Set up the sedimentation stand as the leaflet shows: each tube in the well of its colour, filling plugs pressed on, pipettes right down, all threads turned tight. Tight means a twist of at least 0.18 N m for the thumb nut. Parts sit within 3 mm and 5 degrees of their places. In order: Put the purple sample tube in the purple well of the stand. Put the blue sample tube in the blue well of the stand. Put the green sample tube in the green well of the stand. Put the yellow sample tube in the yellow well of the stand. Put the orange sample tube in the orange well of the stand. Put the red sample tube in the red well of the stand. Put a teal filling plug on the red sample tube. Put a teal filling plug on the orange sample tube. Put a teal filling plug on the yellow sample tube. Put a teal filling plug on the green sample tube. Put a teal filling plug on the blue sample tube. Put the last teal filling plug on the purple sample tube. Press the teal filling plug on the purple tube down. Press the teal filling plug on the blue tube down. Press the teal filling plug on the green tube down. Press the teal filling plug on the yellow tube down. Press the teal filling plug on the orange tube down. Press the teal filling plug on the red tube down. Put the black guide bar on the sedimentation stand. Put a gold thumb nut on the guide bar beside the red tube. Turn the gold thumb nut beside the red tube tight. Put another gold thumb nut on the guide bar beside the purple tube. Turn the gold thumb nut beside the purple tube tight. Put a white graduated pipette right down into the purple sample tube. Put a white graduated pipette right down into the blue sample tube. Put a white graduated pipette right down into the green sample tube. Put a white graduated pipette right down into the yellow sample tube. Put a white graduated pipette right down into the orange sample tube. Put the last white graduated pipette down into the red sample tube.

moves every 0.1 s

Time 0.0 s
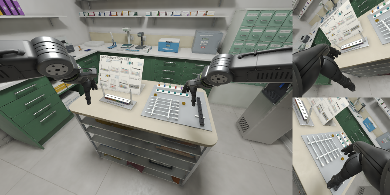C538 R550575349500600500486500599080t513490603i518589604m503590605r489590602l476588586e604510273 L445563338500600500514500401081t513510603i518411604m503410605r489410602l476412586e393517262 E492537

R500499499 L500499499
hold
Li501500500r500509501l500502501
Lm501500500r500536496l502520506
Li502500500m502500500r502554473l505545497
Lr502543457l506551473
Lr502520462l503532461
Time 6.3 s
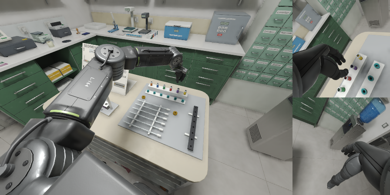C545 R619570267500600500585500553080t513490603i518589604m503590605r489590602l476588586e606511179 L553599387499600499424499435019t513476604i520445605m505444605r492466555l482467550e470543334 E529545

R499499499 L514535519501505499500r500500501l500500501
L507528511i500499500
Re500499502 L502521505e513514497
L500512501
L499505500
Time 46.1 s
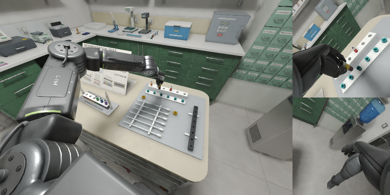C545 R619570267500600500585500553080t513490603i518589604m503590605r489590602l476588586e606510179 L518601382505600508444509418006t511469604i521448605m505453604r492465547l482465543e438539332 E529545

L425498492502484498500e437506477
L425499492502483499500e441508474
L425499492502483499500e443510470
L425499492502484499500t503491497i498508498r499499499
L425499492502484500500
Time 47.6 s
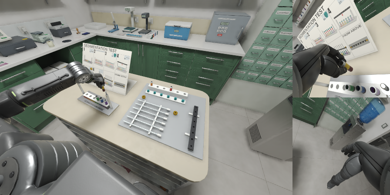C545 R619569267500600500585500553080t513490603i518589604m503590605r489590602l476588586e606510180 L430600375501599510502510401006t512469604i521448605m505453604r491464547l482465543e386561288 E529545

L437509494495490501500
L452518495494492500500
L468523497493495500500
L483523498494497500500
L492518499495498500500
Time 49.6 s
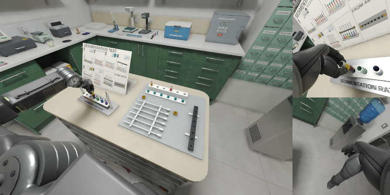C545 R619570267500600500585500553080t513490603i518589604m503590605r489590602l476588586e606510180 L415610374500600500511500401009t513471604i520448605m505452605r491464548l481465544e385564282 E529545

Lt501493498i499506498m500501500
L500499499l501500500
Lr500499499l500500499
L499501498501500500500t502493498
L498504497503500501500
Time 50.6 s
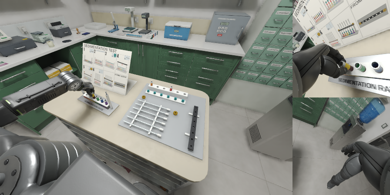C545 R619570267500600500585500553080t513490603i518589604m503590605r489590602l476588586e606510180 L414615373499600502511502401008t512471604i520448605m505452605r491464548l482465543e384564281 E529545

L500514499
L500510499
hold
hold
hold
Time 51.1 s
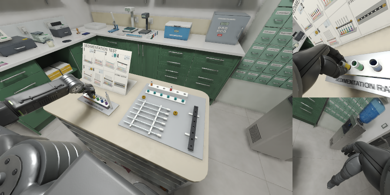C545 R619570267500600500585500553080t513490603i518589604m503590605r489590602l476588586e606510180 L414618374499600502511503401008t512471604i520448605m505452605r491464548l482465543e384564282 E529545

Lt501495499i499505499m500501499
Lt500498500i500502500m500501500
Lt500501500i500499500m500499500
hold
Lt500502499i500498499m500497500
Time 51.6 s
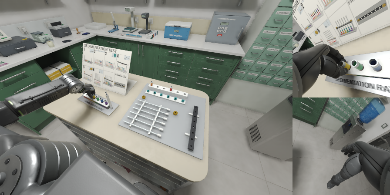C545 R619570267500600500585500553080t513490603i518589604m503590605r489590602l476588586e606510180 L414618374499600502511502401011t512472604i520447605m505451605r491464548l482465543e384564282 E529545

Lt500502500i500498500m500497500
Lt500505500i500495500m500494500
Li500496500m500494500r500502503l500501503
Li500499500r500501503
Lt500502500m500497500r500502504
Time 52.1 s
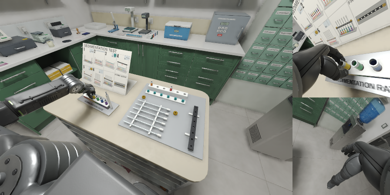C545 R619570267500600500585500553080t513490603i518589604m503590605r489590602l476588586e606510180 L414618374499600502511502401021t512477604i520443605m505444605r491465550l481466546e384564282 E529545

Lr500501505l501502503
Ll501501503
Lr500500502l501501502
L500494499501500500500i500499500r500500501l500500501
L500487499r500500501l500500501
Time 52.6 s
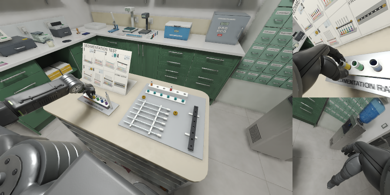C545 R619570267500600500585500553080t513490603i518589604m503590605r489590602l476588586e606510180 L414617374499600503511503401022t512478604i520443605m505443605r492466555l482468549e384564282 E529545

L501477498503500500500
L502467499504501500500
L512460502506503501500e500502499
L526458506506505501500e502498508
L542466512506508501500e506494521
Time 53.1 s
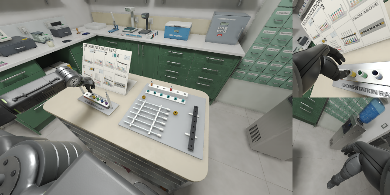C545 R619570267500600500585499553080t513490603i518589604m503590605r489590602l476588586e606510180 L419604375499600509508509401023t512478604i520443605m505443605r492466555l482468550e384564281 E529545

L555479517504510500500
L563489520503512500500
L566496520503512500500
L567498520503513499500
L568499520503513499500
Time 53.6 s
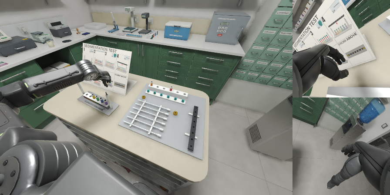C545 R619570267500600500585500553080t513490603i518589604m503590605r489590602l476588586e606510180 L443601383500599514492513401023t512478604i520443605m505443605r492466555l482468550e390557296 E529545

L568499520502513499500
L568500521502513499500
L569500521502514499500
L569501521501514499500
L568500522501515499500e546481540
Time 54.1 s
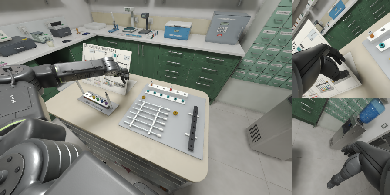C545 R619570267500600500585499553080t513490603i518589604m503590605r489590602l476588586e606510180 L471601392503599515474515405023t512478604i520443605m505443605r492466555l482468550e403549314 E529545

L568501523500515499500
L567500525498515500500
L566501528496515502500
L564503531493515503500
L562507534492514504500
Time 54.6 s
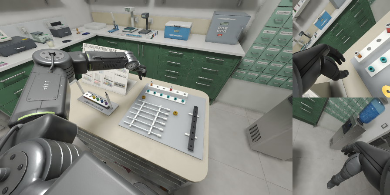C545 R619570267500600500585499553080t513490603i518589604m503590605r489590602l476588586e606510180 L496602403503600508454508411023t512478604i520443605m505443605r492466555l482468550e426544329 E529545

L553519530492512504500
L542532523494510503500
L526540514
L513541507
L504534502500501500500e517519502
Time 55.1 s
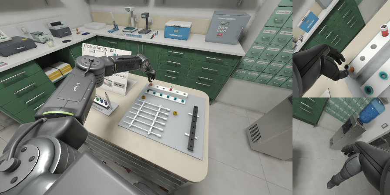C545 R619570267500600500585500553080t513490603i518589604m503590605r489590602l476588586e606510179 L510615410500600500445500417023t512478604i520443605m505443605r492466555l482468550e449552335 E529545

L499525500e510514501
L499515499e506507500
hold
hold
hold
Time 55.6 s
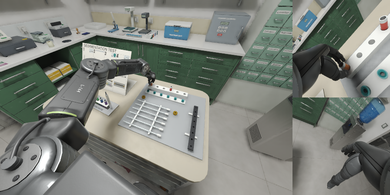C545 R619570267500600500585500553080t513490603i518589604m503590605r489590602l476588586e606510179 L510620411500600500445500417023t512478604i520443605m505443605r492466555l482468550e451555336 E529545

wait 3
L499500499
L498500499
hold
hold
L499499499
hold
hold
Lt501500500i500501500
Lt501496500i500504500m500504500
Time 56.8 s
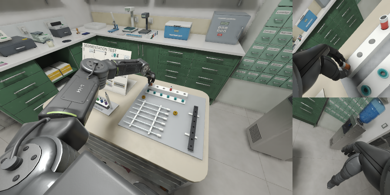C545 R619570267500600500585500553080t513490603i518589604m503590605r489590602l476588586e606510179 L510620411500600500445500417022t512478604i520443605m505443605r492466555l482468550e451555336 E529545

hold
Li500505500
Lt500497500i500505500m500504500
hold
Lt500497501m500503501
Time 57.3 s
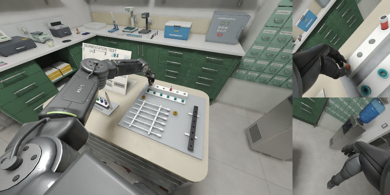C545 R619570267500600500585500553080t513490603i518589604m503590605r489590602l476588586e606510179 L510620411500600500445500417012t513474604i520449606m505449605r492466555l482468550e451555336 E529545

Lt500498499m500499500
Lt501495498i499503499m500500499r500500498l500499499
Ll501500498
Lt501494498i499506498m500503499r500500497l501500498
L500493499t501494499l501500498
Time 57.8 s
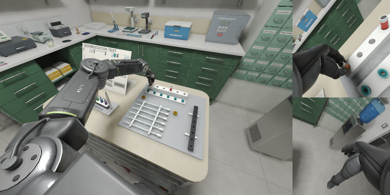C545 R619570267500600500585500553080t513490603i518589604m503590605r489590602l476588586e606510179 L510620411500600500445500417010t513472604i520449605m505450604r492466553l482468548e451555336 E529545

L499486499r500500498l501500498
L499474498t501493499m500502500r500500498l500500498
L497464497i499506498r500500498l500500498
L488457492502498499500t501492498r500500498
L477452486504496497500i499507498m499502499r500500498l500499498e461469492
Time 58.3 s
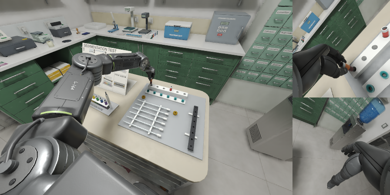C545 R619570267500600500585500553080t513490603i518589604m503590605r489590602l476588586e606510179 L508609410500600501446501416009t512472604i520449605m506451604r492467550l482467545e447550335 E529545

L461458479507493496500t502491497m499503499r500499498
L449468472508491495500t502490497i498508498
L441479469508490495500t502489497m500503499r500499499l500499499
L438485470506489495500r500499499
L436488473504489497500t502490497i498509497
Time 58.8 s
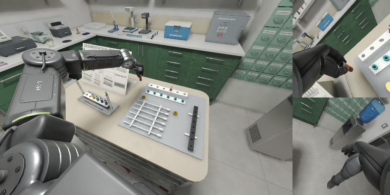C545 R619570267500600500585500553080t513490603i518589604m503590605r489590602l476588586e606510179 L488598400505599513457514411008t512471604i520449606m505452604r492465548l482466543e422542327 E529545

L434490476502489498500t502492497i499508497m500502499r500499499l500499500
L433493478500489500500t502493498i499507498
L432495480499488500500t502493498m500501499
L432499480498489500500t502492498i498507498
L431502481498489501500
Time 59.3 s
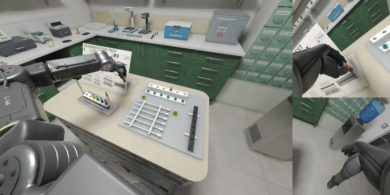C545 R619570267500600500585500553080t513490603i518589604m503590605r489590602l476588586e606510180 L461595392505599514472515405008t513472604i520450606m505452604r492465547l482465543e401548312 E529545

L431505481497490501500
L431505481497490501500
L431506481497490501500e476525460
L431507481497489501500e479526461
L432507481497489501500
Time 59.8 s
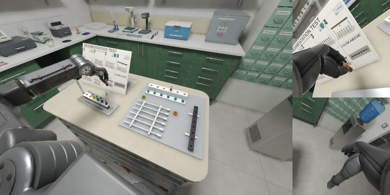C545 R619570267500600500585500553080t513490603i518589604m503590605r489590602l476588586e606510180 L434597386502599511485511402008t513472604i520450606m505452604r492465547l482465543e390558296 E529545

L432508481497490501500
L434509481497490501500
L438512482496491501500
L449518486495492501500e495513480
L464525490494494501500
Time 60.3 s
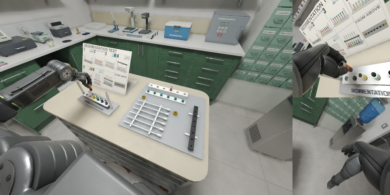C545 R619570267500600500585500553080t513490603i518589604m503590605r489590602l476588586e606510180 L410603379500600506497506400008t513472604i520450606m505452604r492465547l482465543e385565283 E529545

L479526494494496500500
L490522497495498500500
L496514498
L499507499498500501500
hold
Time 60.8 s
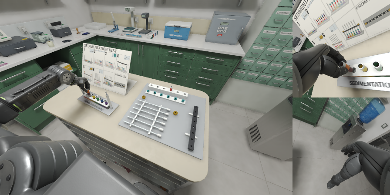C545 R619570267500600500585500553080t513490603i518589604m503590605r489590602l476588586e606510180 L406610378500600500500500400008t513472604i520450606m505452604r492465547l482465543e385566282 E529545

L500500498
Lm501500500
hold
L500499499
hold
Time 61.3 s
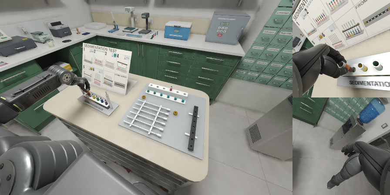C545 R619570267500600500585500553080t513490603i518589604m503590605r489590602l476588586e606510180 L406610378500600500500500400009t513472604i520450606m506451604r492465547l482465543e385565283 E529545

L500500499500500498500
L501503499501500496500
L501505499501500494500
L501508499
L500510499
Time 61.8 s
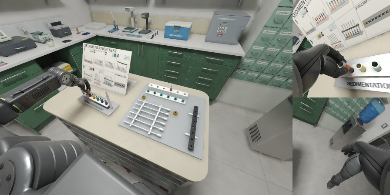C545 R619570267500600500585500553080t513490603i518589604m503590605r489590602l476588586e606510180 L407612378505600501500501400009t513472604i520450606m506451604r492465547l482465543e385566282 E529545

L500512499
L500513499
L500514499
L500512499
hold
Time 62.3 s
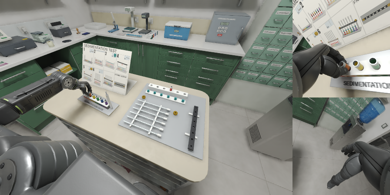C545 R619570267500600500585500553080t513490603i518589604m503590605r489590602l476588586e606510180 L407617378505600501500501400009t513472604i520450606m506451604r492465547l482465543e385566283 E529545

hold
hold
L500500498
hold
hold
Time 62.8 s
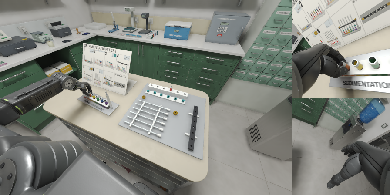C545 R619570267500600500585500553080t513490603i518589604m503590605r489590602l476588586e606510180 L407618378505600501500501400009t513472604i520450606m506451604r492465547l482465543e385566283 E529545

L500500499t501496499i499505498
Lt500499500i500501500
Lt500501500i500499500m500499500
Lt500501500i500498500m500498500
Lt500502500i500498500m500497500
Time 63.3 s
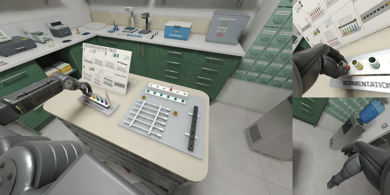C545 R619570267500600500585500553080t513490603i518589604m503590605r489590602l476588586e606510180 L407618378505600501500501400012t513474605i520448606m506450604r492465547l482465543e385566283 E529545

Lt500503500i500497500m500496500
Lt500505500i500494500m500494501r500500501l500501502
Li500495499r500503503
Li500498499r500501505l501502504
Lr500501503l500500503
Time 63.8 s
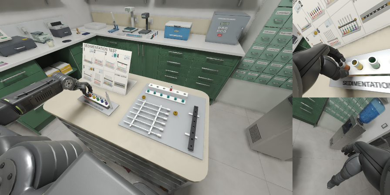C545 R619570267500600500585500553080t513490603i518589604m503590605r489590602l476588586e606510180 L407618378505600501500501400022t512478605i520443605m506444605r492466551l482467546e385566283 E529545

Lm500499500r500500502l500500503
Lr500500502l500500502
L500497499
L500491499501500500500r500500502
L500482499502500500500r500500502l500500501
L501471498504500500500e499505494
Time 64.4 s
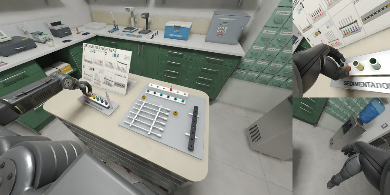C545 R619570267500600500585500553080t513490603i518589604m503590605r489590602l476588586e606510180 L407616378505600502500502400023t512479605i520443605m506443605r492466554l482467549e385566282 E529545

L507463499505502500500l501501501e499505494
L520458500506505501500e500502499
L536462502506508503500e502497508
L552473505505511504500
L563485506505513505500
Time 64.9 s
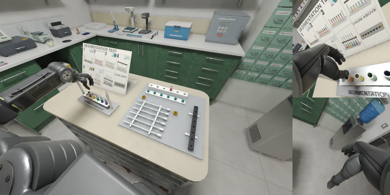C545 R619570267500600500585499553080t513490603i518589604m503590605r489590602l476588586e606510180 L416602380503600509493509401023t512479605i520443605m506443605r492466555l483467550e385566283 E529545

L569493507504515505500
L572497507504516505500
L573499507504516505500
L572499507504516505500
L572500506505516505500
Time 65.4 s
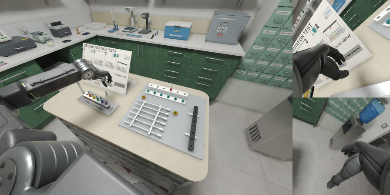C545 R619570267501600500585499553080t513490603i518589604m503590605r489590602l476588586e606510180 L443600383498599514471513405023t512479605i520443605m506443605r492466555l483467550e390557296 E529545

L572500507505516505500
L572500507505517504500
L572500507504518505500
L572500507503518505500
L572500507503518506500
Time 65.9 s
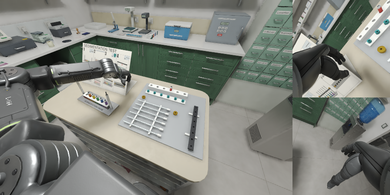C545 R619570267500600500585499553080t513490603i518589604m503590605r489590602l476588586e606510180 L472601387494598520449515415023t512479605i520443605m506443605r492466555l483467550e403549313 E529545

L573500507503519507500e551480539
L573500507503519507500
L572500507503519508500
L571501507503519508500
L572501508503519508500
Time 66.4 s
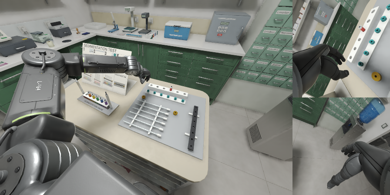C545 R619569267500600500585499553080t513490603i518589604m503590605r489590602l476588586e606510179 L500601390490596525428510432023t512479605i520443605m506443605r492466555l483467550e424542328 E529545

L572500508503520508500
L572500508504520508500e568495517
L572501507504520508500e571498513
L571504507505519507500e571505509
L566511507505518506500e568513505
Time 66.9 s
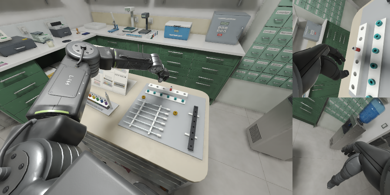C545 R619570267500600500585499553080t513490603i518589604m503590605r489590602l476588586e606510179 L529602393486594532411503454023t512479605i520443605m506443605r492466555l483467550e451541335 E529545

L553525506505515505500
L537536504504511503500
L520540502
L508537501
L501529501501501500500
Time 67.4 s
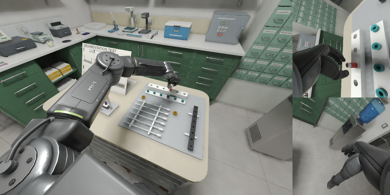C545 R619570267500600500585500553080t513490603i518589604m503590605r489590602l476588586e605510179 L544615395487592538406500467023t512479605i520443605m506443605r492466555l483467550e467550335 E529545

L499520500
L499511500
hold
hold
hold
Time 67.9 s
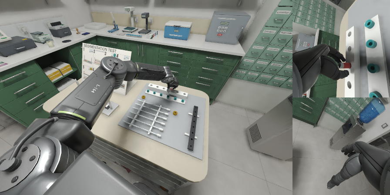C545 R619570267500600500585500553080t513490603i518589604m503590605r489590602l476588586e606510179 L544620396487591538406500467023t512479605i520443605m506443605r492466555l483467550e469553335 E529545

hold
Lt500495500i500504500m500504500
hold
Lt500495500i500505500m500504500
Lt500495500i499505500m500504500
Lt500498500i499500500m499500500
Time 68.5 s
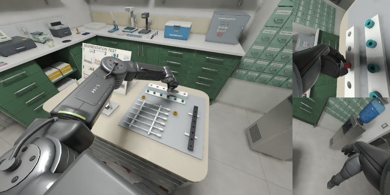C545 R619570267500600500585500553080t513490603i518589604m503590605r489590602l476588586e606510179 L544620396487591538406500467012t512473605i520448606m506449605r492466555l483467550e469553335 E529545

Lt501494498i499502499m499502499r500500499l500500499
Lt501494498r500500497l500500498
Lt501497499
L499496499t500497499i500504499m500502500l500500498
L499489499t500496499i500505499r500500498l500500498
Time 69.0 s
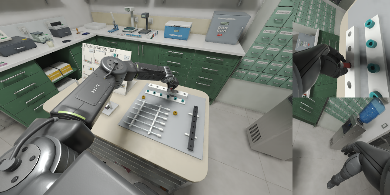C545 R619570267500600500585500553080t513490603i518589604m503590605r489590602l476588586e606510179 L544620396487591538406500467011t513472604i520448605m505449605r492466552l482467547e469553335 E529545

L498479499t500495499
L497467499t501493498m500502499r500500498l500499498e494482500
L490459498500499499500i499504499m500503499r500499498e485475500
L474456496500498498500t501492498i499505499l501499498e470471501
L456460495500496497500m500503499r500499498l500499498
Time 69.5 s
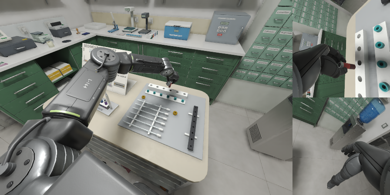C545 R619570267500600500585500553080t513490603i518589604m503590605r489590602l476588586e605510179 L540607395487591539406501466009t512471604i520448606m505450605r492466549l482466545e463546335 E529545

L440472494500494495500t501491497i499507498m500504498
L429485493500493495500t502490497r499499498
L424494492500492494500l500499499
L422497491500492494500e428500483
L422498491499492494500r500499499e430504478
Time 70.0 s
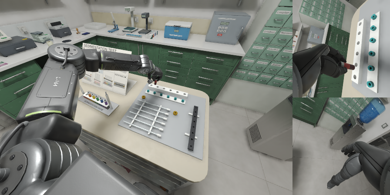C545 R619570267500600500585500553080t513490603i518589604m503590605r489590602l476588586e606510179 L513601393491592539410509457008t512470604i521448606m505451604r491465547l482465543e436541332 E529545

L423498491499492495500
L423498491499492495500
L422499491500492496500
L423499491500492496500
L423500491499493497500
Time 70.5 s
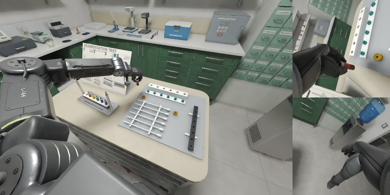C545 R619570267500600500585500553080t513490603i518589604m503590605r489590602l476588586e606510179 L483600390493592538416515448008t512470604i521448606m505451604r492464547l482465543e410546320 E529545

L423499492498493498500
L422500492498493499500
L423499492498493500500
L423499492497493501500i498508497m500503499
L423500492497493502500
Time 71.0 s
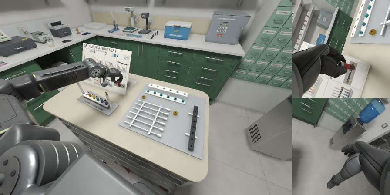C545 R619570267500600500585500553080t513490603i518589604m503590605r489590602l476588586e606510180 L453600387491593534421514440008t512470604i521449605m505451604r492464547l482465543e393554302 E529545

L423500492497493502500
L422500492497493501500
L422500492497493501500
L422500492497493501500e489515471
L424501492496493501500e492514476
